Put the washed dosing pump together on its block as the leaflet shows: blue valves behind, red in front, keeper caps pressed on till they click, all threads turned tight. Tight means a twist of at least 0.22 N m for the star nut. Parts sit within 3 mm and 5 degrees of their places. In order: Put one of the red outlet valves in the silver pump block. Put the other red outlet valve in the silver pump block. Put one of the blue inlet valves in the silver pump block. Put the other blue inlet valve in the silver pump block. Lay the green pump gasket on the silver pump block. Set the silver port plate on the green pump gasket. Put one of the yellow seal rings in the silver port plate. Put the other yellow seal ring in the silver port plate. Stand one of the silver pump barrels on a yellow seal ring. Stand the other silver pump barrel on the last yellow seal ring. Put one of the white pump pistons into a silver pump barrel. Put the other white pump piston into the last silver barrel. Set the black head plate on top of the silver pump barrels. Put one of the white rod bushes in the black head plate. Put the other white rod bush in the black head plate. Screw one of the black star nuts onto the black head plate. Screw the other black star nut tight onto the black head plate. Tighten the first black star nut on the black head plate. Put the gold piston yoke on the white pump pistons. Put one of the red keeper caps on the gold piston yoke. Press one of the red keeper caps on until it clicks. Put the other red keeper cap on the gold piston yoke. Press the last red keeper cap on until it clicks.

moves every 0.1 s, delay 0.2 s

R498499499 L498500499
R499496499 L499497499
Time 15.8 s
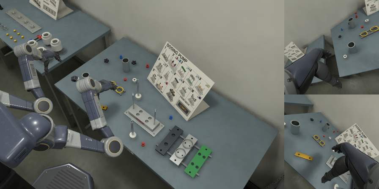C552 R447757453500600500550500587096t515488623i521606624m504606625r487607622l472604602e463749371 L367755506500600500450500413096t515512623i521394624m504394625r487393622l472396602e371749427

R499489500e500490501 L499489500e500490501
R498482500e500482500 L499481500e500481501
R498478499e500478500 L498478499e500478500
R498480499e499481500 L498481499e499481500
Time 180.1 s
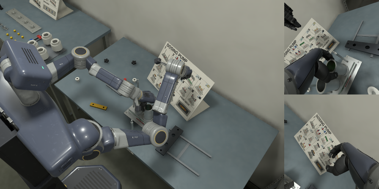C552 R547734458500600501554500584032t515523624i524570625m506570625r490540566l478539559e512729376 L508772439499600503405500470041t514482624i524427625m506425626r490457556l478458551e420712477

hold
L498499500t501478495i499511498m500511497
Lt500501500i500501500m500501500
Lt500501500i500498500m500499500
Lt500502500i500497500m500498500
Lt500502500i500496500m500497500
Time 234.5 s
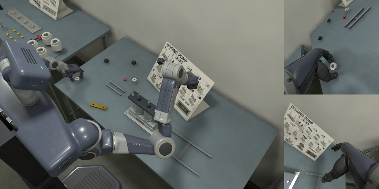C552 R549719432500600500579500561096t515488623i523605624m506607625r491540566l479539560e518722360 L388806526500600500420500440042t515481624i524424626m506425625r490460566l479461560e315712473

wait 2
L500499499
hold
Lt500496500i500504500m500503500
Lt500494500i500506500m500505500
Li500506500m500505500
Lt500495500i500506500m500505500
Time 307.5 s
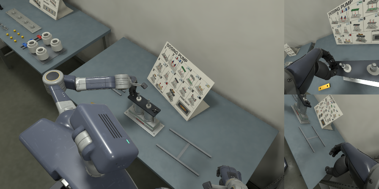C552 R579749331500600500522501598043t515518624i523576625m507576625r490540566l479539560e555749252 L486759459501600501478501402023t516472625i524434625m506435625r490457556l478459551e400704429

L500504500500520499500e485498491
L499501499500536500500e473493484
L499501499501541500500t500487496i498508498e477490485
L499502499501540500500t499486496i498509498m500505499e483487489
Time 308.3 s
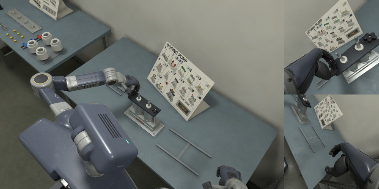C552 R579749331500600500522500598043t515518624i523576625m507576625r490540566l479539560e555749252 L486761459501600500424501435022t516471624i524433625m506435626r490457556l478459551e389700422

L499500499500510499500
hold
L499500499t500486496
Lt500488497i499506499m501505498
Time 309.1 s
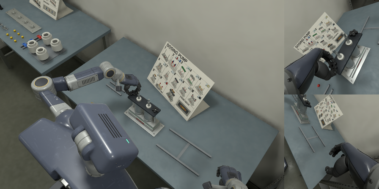C552 R579749331500600500522501598043t515518624i523576625m507576625r490540566l479539560e555749252 L486761459500600500405500470022t516472624i524434625m506436625r490457556l478459551e390705422

L506502500499500506500t500502499i500495500m500495500
L505501500499500505500t500508499i500490500m500489500r500502504l500501503
L504501500499500503500t500512499i500488500m500486500r500501503
L504500501t499512500m501489500r500502507l501502506
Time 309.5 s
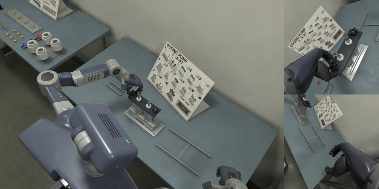C552 R579749331500600500522501598043t515518624i523576625m507576625r490540566l479539560e555749253 L488763460489599497405489470033t516479625i524430625m505432625r490457556l478459551e396701427

L503500505t499507500i500494500r500501504l501501504
L504501511t499500500r500500504l500500502
L508500513r500500502l500500502e513501508
L513499512t499495500r500500502e517500509
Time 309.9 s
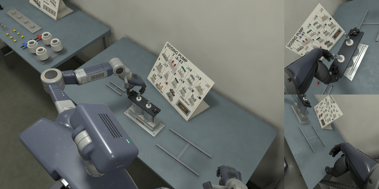C552 R579749331500600500522501598043t515518624i523576625m507576625r490540566l479539560e555749252 L490763460486599496406486470057t515491624i524419625m506419625r490459561l478461556e400701428

L517499506r500500502l501501502e517499508
L518499499t501491501r500500502e516499507
L516499492t503490501r500501501l500500501e512497505
L512499486t506490501
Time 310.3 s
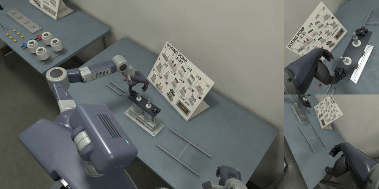C552 R579749331500600499522501598043t515518624i523576625m507576625r490540566l479539560e555749252 L494763466486599496406485470062t512495624i524418625m506418625r490459565l478461558e405701431

L506499481t509493501
L499499480t509497500
L491500483t508502500
L485500489t505505500
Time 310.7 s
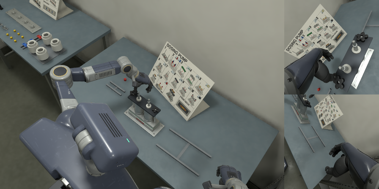C552 R579749331500600499522501598043t515518624i523576625m507576625r490540566l479539560e555749252 L499763462486599496406486471050t511482624i524418625m506418625r490460566l478461559e408700432

L483500496t502508500
L482500504t498509500
L485500510t495509500
L489500515t492508500
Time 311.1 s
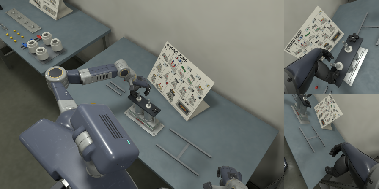C552 R579749330500600500522500598043t515518624i523576625m507576625r490540566l479539560e555749252 L495763457486599496406486470049t522482624i524418625m506418625r490460566l478461559e403700430

L497500517t491505500e504500502
L504500516t490501500
L510499512t491497500
L514499507t493494500
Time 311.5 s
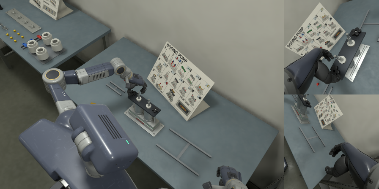C552 R579749331500600500522500598043t515518624i523576625m507576625r490540566l479539560e555749252 L491764462486599496406486470061t520494624i524418625m506418625r490460566l478461559e401701429

L516499499t496491500
L515499493t500491501
L511499487t504490501
L506499482t508491501
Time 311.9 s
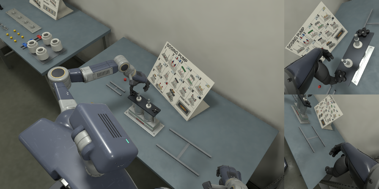C552 R579749331500600499522501598043t515518624i523576625m507576625r490540566l479539560e555749253 L496764466486599496406485470063t508495623i524418625m506418625r490460566l478461559e407701432

L500499480t510495501e495495498
L492500482t512501501e491494496
L485500488t510506501
L482500494t506508501
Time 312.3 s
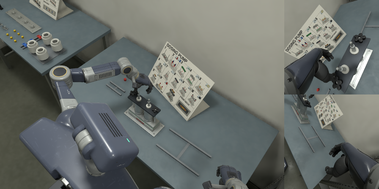C552 R579749331500600499522501598043t515518624i523576625m507576625r490540566l479539560e555749252 L499763461486599496405486471047t509480624i524418625m506418625r490460566l478461559e407700432

L483500503t502509500
L485501509t498509500
L490500513t496508500
L496500516t493506500
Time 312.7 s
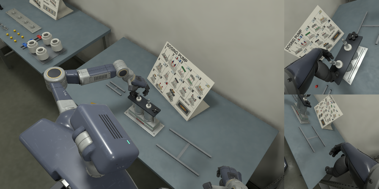C552 R579749330500600500522500598043t515518624i523576625m507576625r490540566l479539560e555749252 L494763458486599496406486470051t522484625i524418625m506418625r490460566l478461559e402699429

L503500516t492503499
L509499513t491498499
L514499507t492494500
L516499501t495491500e515498507
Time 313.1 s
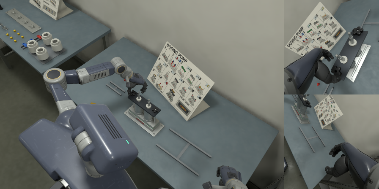C552 R579749331500600500522500598043t515518624i523576625m507576625r490540566l479539560e555749252 L492764464486599496406485470064t520497624i524418625m506418625r490460566l478461559e402701430

L516499493t499490500e512495505
L513498487t503489500
L507498482t508490501
L500499480t511494501
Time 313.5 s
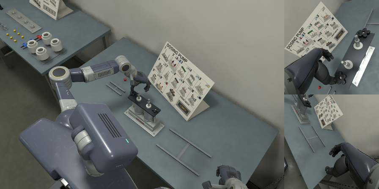C552 R579749331500600499522501598043t515518624i523576625m507576625r490540566l479539560e555749253 L497764465486599496406485470061t506494623i524418625m506418625r490460566l478461559e408701432

L492500482t511499501
L486500487t509505501
L483500494t506507501
L482501502t502509501
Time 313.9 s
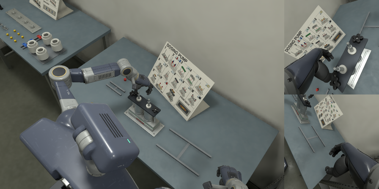C552 R579749331500600500522501598043t515518624i523576625m507576625r490540566l479539560e555749252 L498764459486599496406486470047t514479623i524418625m506418625r490460566l478461559e406700431

L485501508t499509501e492501496
L489500513t496509500e498501499
L495500516t493507500e503502501
L502500516t492503500e508502504
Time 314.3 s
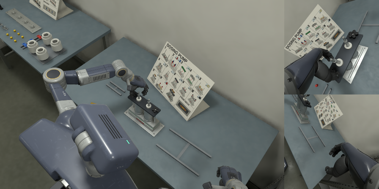C552 R579749330500600500522500598043t515518624i523576625m507576625r490540566l479539560e555749252 L492764459487599496406486470053t523486625i524418625m506418625r490460566l478461559e401700429

L509499513t491499500
L514499508t492495499
L516499501t494491500
L516498495t498489500
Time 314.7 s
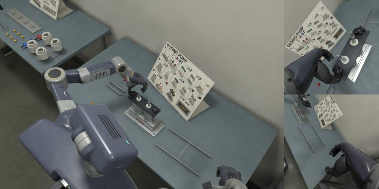C552 R579749331500600500522500598043t515518624i523576625m507576625r490540566l479539560e555749252 L492764465486599496406485470065t517498624i524418625m506418625r490460566l478461559e404701430

L512498493t503488500
Lt507489500
Lt509492501
Lt508495501
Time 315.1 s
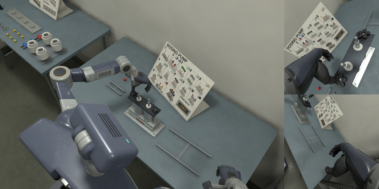C552 R579749331500600499522501598043t515518624i523576625m507576625r490540566l479539560e555749252 L497764465486599496406486470060t506493623i524418625m506418625r490460566l478461559e408701432

Lt508498501
hold
Lt506503500
Lt505504500
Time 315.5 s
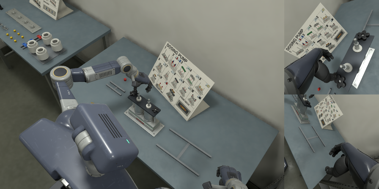C552 R579749331500600500522501598043t515518624i523576625m507576625r490540566l479539560e555749252 L498764465486599496406486470050t513483624i524418625m506418625r490460566l478461559e408701432

Lt504505500
Lt504506500
Lt503507500
hold
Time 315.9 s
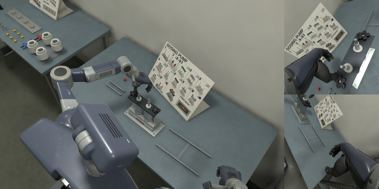C552 R579749331500600499522501598043t515518624i523576625m507576625r490540566l479539560e555749252 L499764465486599496406486470051t516483624i524418625m506418625r490460566l478461559e408701432

L499499497t503508501
L499499496t502509501
L499499494t502509500
L499499491t502510500
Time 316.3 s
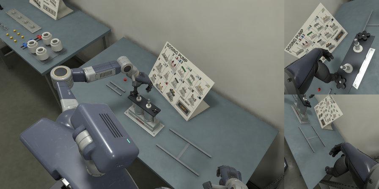C552 R579749331500600499522501598043t515518624i523576625m507576625r490540566l479539560e555749252 L499764465486599496406486470051t516484624i524418625m506418625r490460566l478461559e408701432

L499499490t503510500
L499499491t504511500
L498499491t504512500
L496500492t503512500
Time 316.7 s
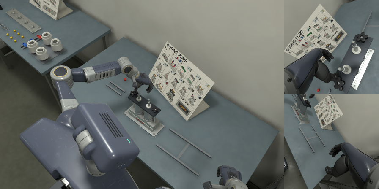C552 R579749331500600499522501598043t515518624i523576625m507576625r490540566l479539560e555749252 L500764463487599496405486470052t514485624i524418625m506418625r490460566l478461559e408701432

L495500493
L495500494499500500500t499509499
L495500494t498507499e498496499
L494500494t497507499e498496499
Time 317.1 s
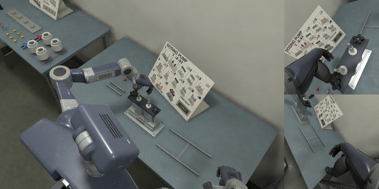C552 R579749330500600500522500598043t515518624i523576625m507576625r490540566l479539560e555749252 L500764460487599496406486470058t519490625i524418625m506418625r490460566l478461559e407700432

L493500495t497506500
L493500497t496504500
L493500498t496501500
L493500498t496499500
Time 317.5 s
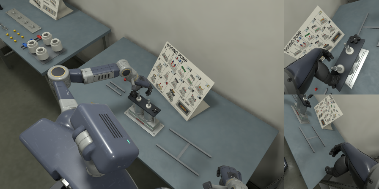C552 R579749331500600500522501598043t515518624i523576625m507576625r490540566l479539560e555749252 L498764458487599495406486470061t518494624i524418625m506418625r490460566l478461559e406699431

L493500498t496499500
L492499499t496499500
L492499501t496499500
L493500502t496499499
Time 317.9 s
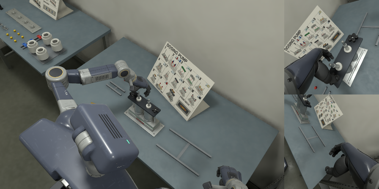C552 R579749331500600500522501598043t515518624i523576625m507576625r490540566l479539560e555749252 L496764457487599495406486470060t517493624i524418625m506418625r490460566l478461559e404699430

L493500503
L493499503t495499499
L494499504t495500500
L495500505t495500500
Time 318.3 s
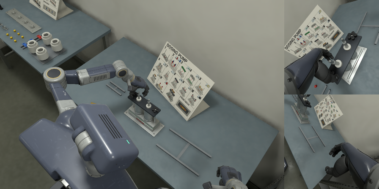C552 R579749331500600500522500598043t515518624i523576625m507576625r490540566l479539560e555749252 L493764457487599495406486470057t516490624i524418625m506418625r490460566l478461559e402700429

L495499506
L495499506t495499500
L496500506
L498500507t495498500
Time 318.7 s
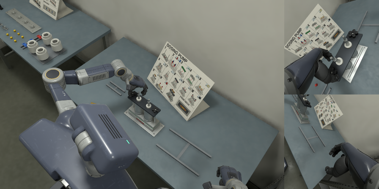C552 R579749331500600500522500598043t515518624i523576625m507576625r490540566l479539560e555749252 L492764459486599495406486470057t516490624i524418625m506418625r490460566l478461559e401700429

L500499507
L501499507
L501499507t495496499
L502499508t494494499
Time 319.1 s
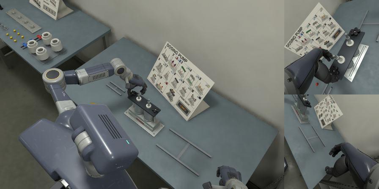C552 R579749330500600500522500598043t515518624i523576625m507576625r490540566l479539560e555749252 L491764461486599495406485470059t515492625i524418625m506418625r490460566l478461559e401701429

L503499507
L505499506t494491500
L506499505t494489500e507498504
L506499505t495487499e507496503
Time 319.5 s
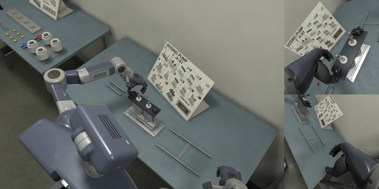C552 R579749331500600500522500598043t515518624i523576625m507576625r490540566l479539560e555749252 L491764463486599495406485470062t515494624i524418625m506418625r490460566l478461559e402702430

L507498505t495484499e506499503
L509498504t495482499e507500503
L499500499500500500500t495480499
Lt496478499
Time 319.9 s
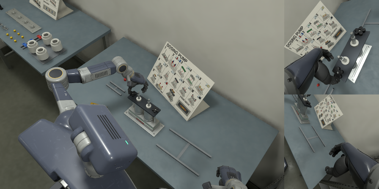C552 R579749330500600500522500598043t515518624i523576625m507576625r490540566l479539560e556749253 L493764464486599495406485470065t515498624i524418625m506418625r490460566l478461559e404701431

Lt498479499
Lt499482499
Lt500481499
hold
L504498500500500498500t502494500i500505500m500505500
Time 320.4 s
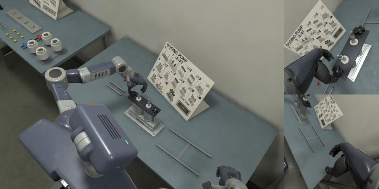C552 R579749331500600500522500598043t515518624i523576625m507576625r490540566l479539560e556749253 L491765464485599494406484470058t512491624i524418625m506418625r490460566l478461559e404700430

L501495497501500496500t503498500
L497491493502501494500t502499500i500505500
L492486489503501491500t502497500i499500500m500499500
L489484486504501491500t503492500i499501500m500501500r500500499l501500499
